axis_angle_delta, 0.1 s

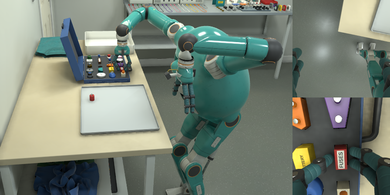R 376 -336 41, 0 -1 -100, -99 15 -1, 26, tips 0 -22 146, 12 21 147, -12 21 147. L 325 425 211, 1 0 -100, 0 -100 0, 126, tips 0 75 145, 12 -74 147, -12 -74 147. Base. Camera 832 1477 827, -29 -84 -46, -95 30 4

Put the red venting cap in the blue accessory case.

right position: 0.0 0.0 0.0; gripper: 3.2; thumb: 0.0 -0.3 0.0; index: 0.0 0.3 0.0; middle: 0.0 0.3 0.0
left position: 0.0 0.0 0.0
